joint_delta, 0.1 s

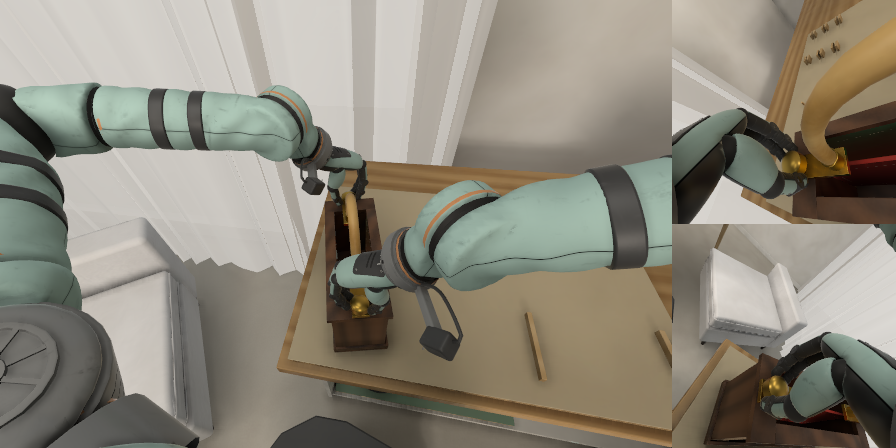R joints 115 32 -95 118 95 -35 31, 308 117 166, 0 0 -100, -5 100 0, 21, tips 13 21 105, 20 55 105, 5 56 106. L joints 81 84 -74 122 86 -57 54, 490 218 166, 0 0 -100, -88 47 0, 21, tips 13 -20 105, 20 -54 106, 5 -54 106. Torso joints 226. Base. Head 27 42. Camera 143 40 546, 56 34 -76, 45 -89 -7

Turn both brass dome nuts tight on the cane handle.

R500500500500500500500479t501515496i499494498m500492497 L500500500500500500500481t502472490i498514495m499511495 B500500500 E499500
